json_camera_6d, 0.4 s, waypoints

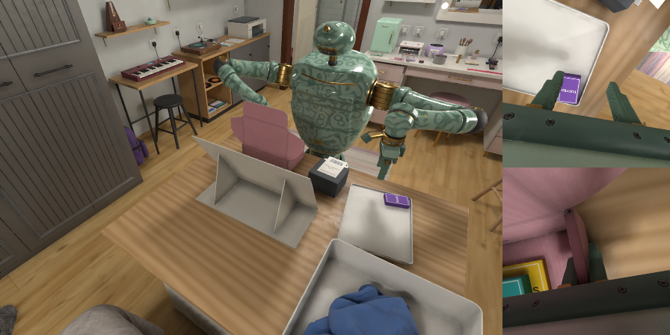R -12 -84 1237, -23 93 29, -82 -34 46, 9. L 464 9 946, 2 78 63, 32 -60 73, 64. Base. Camera 727, -2 -78 -62
{"right": {"position": [-0.012, -0.084, 1.237], "rotation": [-0.521, 0.133, -0.843, -0.823, -0.340, 0.455], "gripper": 0.009}, "left": {"position": [0.464, 0.009, 0.946], "rotation": [-0.947, -0.187, 0.262, 0.321, -0.602, 0.731], "gripper": 0.064}, "base": [0.000, 0.000, 0.000]}

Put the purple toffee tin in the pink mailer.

{"right": {"position": [-0.012, -0.079, 1.240], "rotation": [-0.521, 0.122, -0.845, -0.821, -0.341, 0.458], "gripper": 0.008}, "left": {"position": [0.531, 0.068, 0.930], "rotation": [-0.963, -0.147, 0.226, 0.269, -0.608, 0.747], "gripper": 0.064}, "base": [0.000, 0.000, 0.000]}
